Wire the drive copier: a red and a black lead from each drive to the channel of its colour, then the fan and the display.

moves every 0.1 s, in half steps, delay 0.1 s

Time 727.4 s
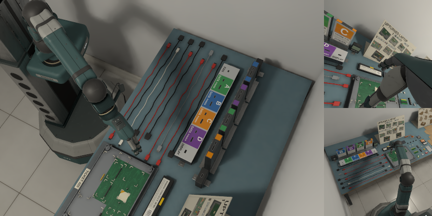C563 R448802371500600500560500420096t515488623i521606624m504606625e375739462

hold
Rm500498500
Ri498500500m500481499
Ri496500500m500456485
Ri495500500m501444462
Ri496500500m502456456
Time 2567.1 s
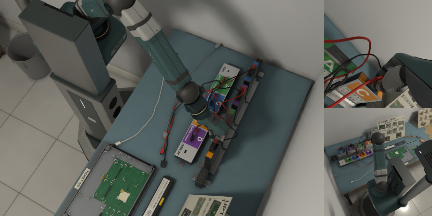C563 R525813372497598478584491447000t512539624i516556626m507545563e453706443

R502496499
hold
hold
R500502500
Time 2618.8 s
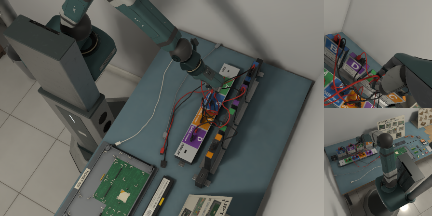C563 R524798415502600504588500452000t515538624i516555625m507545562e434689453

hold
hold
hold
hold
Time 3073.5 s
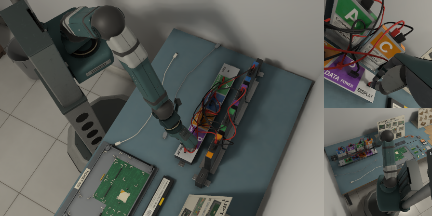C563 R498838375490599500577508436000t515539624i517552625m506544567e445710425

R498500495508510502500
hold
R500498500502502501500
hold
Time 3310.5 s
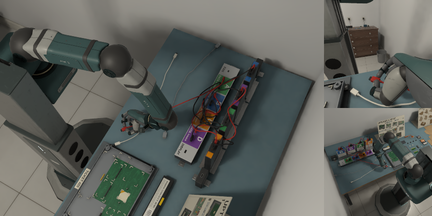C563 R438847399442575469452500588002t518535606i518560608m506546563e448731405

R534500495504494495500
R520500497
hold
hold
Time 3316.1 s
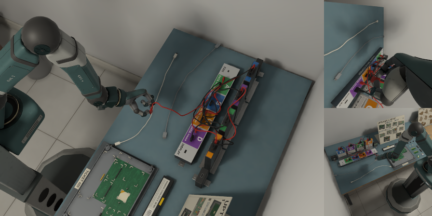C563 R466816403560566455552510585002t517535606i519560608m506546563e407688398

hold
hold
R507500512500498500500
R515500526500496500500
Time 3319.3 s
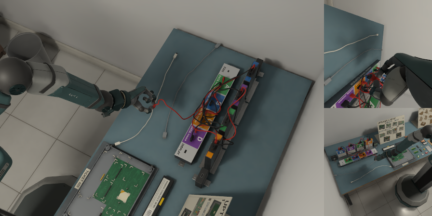C563 R468815405570566472528510595002t518535606i519559608m506545562e385699372

B485500500
hold
hold
hold
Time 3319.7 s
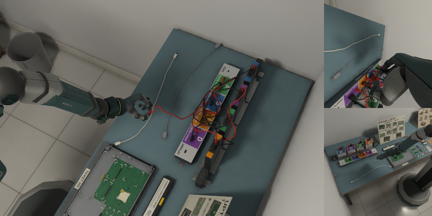C563 R466816402570566472528511595002t518535606i519559608m506545562e384699369

R499498498500500500500
hold
hold
R505502496499500498500
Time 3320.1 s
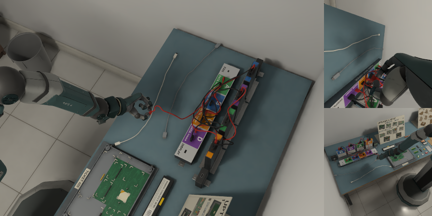C563 R466816402570566472528511595002t518535606i519559608m506545562e384699369

R532514476496500491500
R563526454490500480500
R575534440488500477500t500507497i501494497m500500501
R573536434487502475500t500508496i501493497
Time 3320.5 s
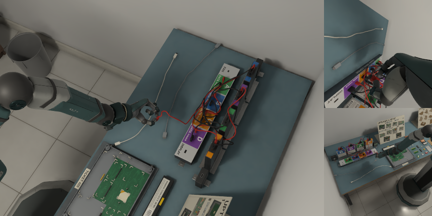C563 R477820394577556469529513595002t518535606i519559608m506545562e390707366

R567538433487502475500t500509495i501492496
R564542432486504478500t501510494i501491495
R562550439488504484500t501511494i501490494
R557556450493506490500t501512493i502489494
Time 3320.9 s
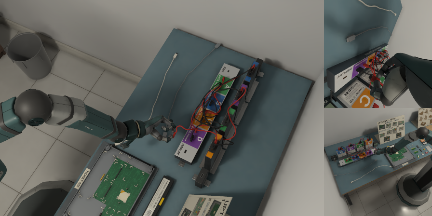C563 R491829380583541462534517593002t517535606i518559608m506546563e398722360

R545556467498506494500
R532554479
R514546489
R503536498500500500500
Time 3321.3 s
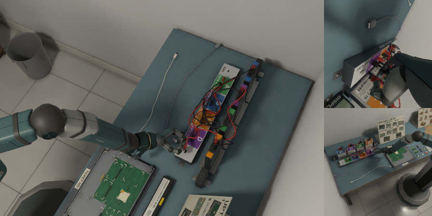C563 R498840374583538459537517591002t517535606i518559608m506546563e401736358

R498520501t501509496i502492496
R498508501t501506497i501495497m500500499
hold
hold
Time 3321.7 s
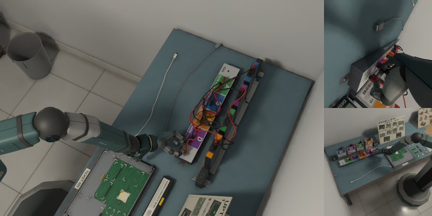C563 R498842374583538459537517591002t517535607i518559608m506546562e401738358

hold
R500484500
R500466497
R494458485500502503500
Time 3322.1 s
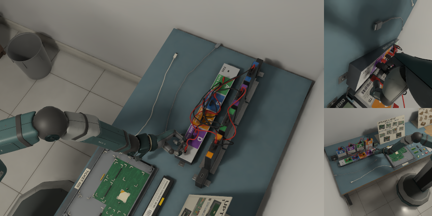C563 R498839374583538459537517591002t518535607i518559608m506545562e401735358

R486460468499504506500
R476472451499508508500
R470484440499510508500
R471492444499508508500
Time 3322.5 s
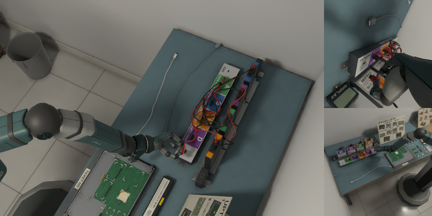C563 R494833365579542455540520589002t518535607i518559608m506545562e400725354

R477496455500508507500i501495498m500500501
R487498472
Rt500506497
hold
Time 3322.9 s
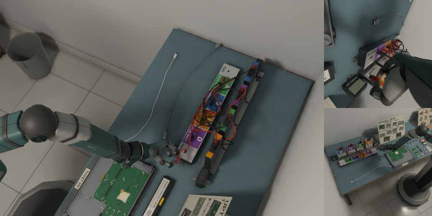C563 R490832359576544453543521588002t517535607i518560608m506545563e400721351

hold
hold
R486496535498494501500
R471494571498486501500
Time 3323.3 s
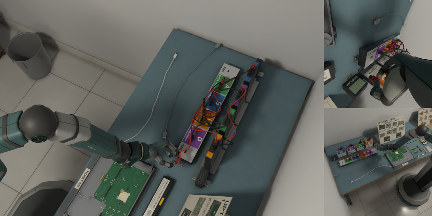C563 R489832361577545454541521589002t517535606i518560608m506545563e399721352

R463492585500484500500
R463492577500486500500
R470492564500488500500
R474496552500490500500
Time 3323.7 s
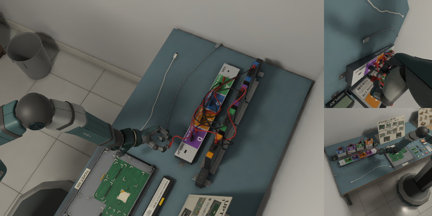C563 R482831378581545462532522592002t517535606i518560608m506545563e396718360

R478496544500492500500
R482496533500494500500
R490498520500496500500
hold
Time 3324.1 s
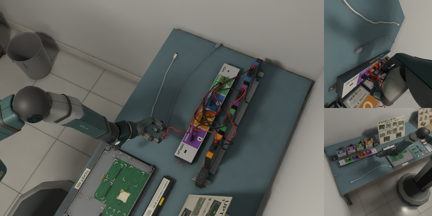C563 R479830385583545466527522594002t517535606i518560608m506545563e395717364

hold
hold
B505500500
B517500500
B531500500
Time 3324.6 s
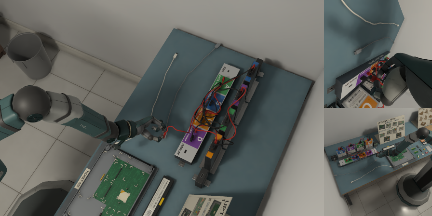C563 R479830386583545466527522594002t517535606i518560608m506545563e396717366

B540500500
B538500500
B526500500
hold
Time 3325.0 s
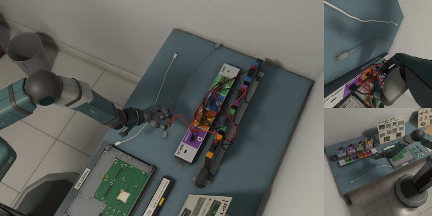C563 R486831400583545466527522594002t517535606i518560608m506546563e403717380

hold
hold
hold
hold
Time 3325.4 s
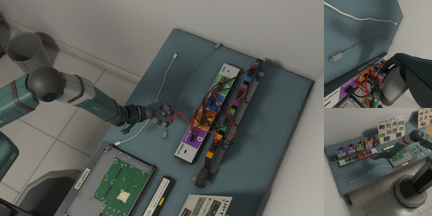C563 R486830400583545466527522594002t517535606i518560608m506546563e403717380

hold
hold
R507502462500506500500
R515504426498512501500
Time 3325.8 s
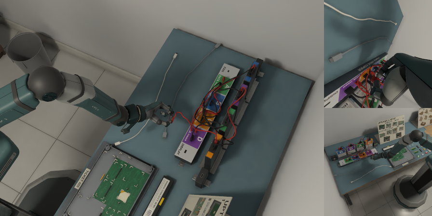C563 R487830400583545465527522594002t517535606i518560608m506546563e403717378

R518506410498514501500
R519510411499514498500
R530520426499514498500
R543528443500510500500
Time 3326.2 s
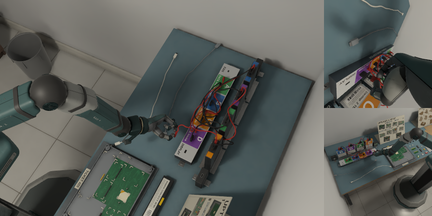C563 R490832382579544456537523590002t517535606i518560608m506546563e406719370

R540536460500508500500
R529538476t501507496i501494497
R514534489500502500500t501506497i501495498
R505530496
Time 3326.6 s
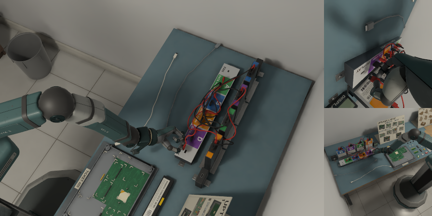C563 R498839374576544452542523588002t517535606i518560608m506546563e409728367

R500518500
hold
hold
hold
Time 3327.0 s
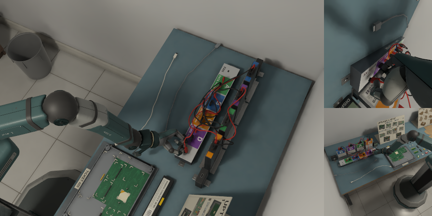C563 R498843374576544452542523588002t517535606i519560609m506546563e410730367

R500498500509506508500
R503496500519514519500
R503494500523518521500
R501496502523518521500
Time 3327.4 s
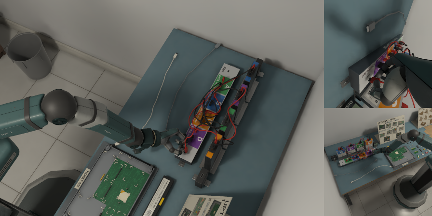C563 R498843374567556452547518587002t517535606i519560609m506546563e409728367

R501498502520516517500
R500500500518516514500
R500502500517516512500
R500500500516514511500
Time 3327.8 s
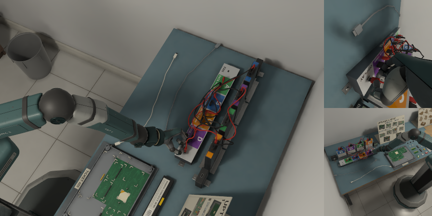C563 R498843374554570453555512582002t517535606i519560609m506546563e409726366

R500500500509508506500i501494496
hold
R500500500501500502500
hold
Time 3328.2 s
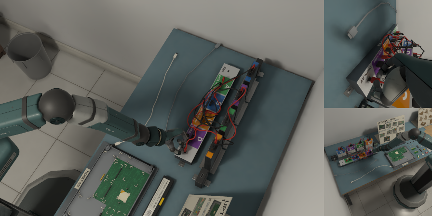C563 R497843374550573454558510581002t517535606i519560608m506546563e409725366

R500500500500500500500
hold
hold
R502502499
R502504499
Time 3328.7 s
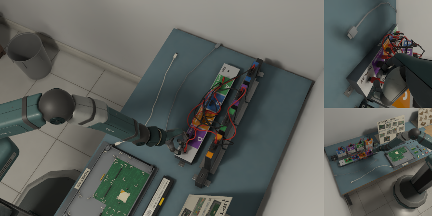C563 R498843374550573454558510581002t517535606i519560608m506546563e409726366

R500504500
hold
hold
hold
R500502500502502499500
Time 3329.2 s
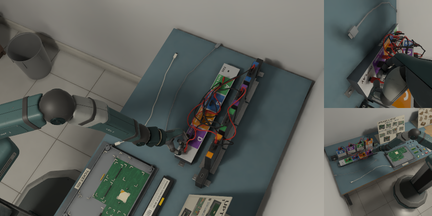C563 R498844374550573454558510581002t517535606i519560608m506546563e409726366

R500502500505504496500
R499502498505504496500
R499502498506504498500
hold
